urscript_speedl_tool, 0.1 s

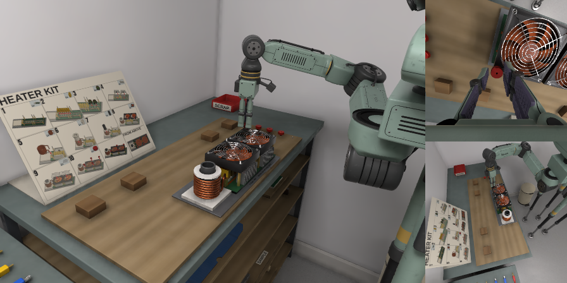R 131 383 999, 0 100 0, -30 0 -95, 30. Base. Camera 514, 2 42 91, 100 -4 0

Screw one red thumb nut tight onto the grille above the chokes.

speedl(in_tool([-0.003, -0.002, 0.000, 0.03, 0.02, -2.23]), a=5)
rq_move(191)
set_base([0.000, 0.000, 0.00])
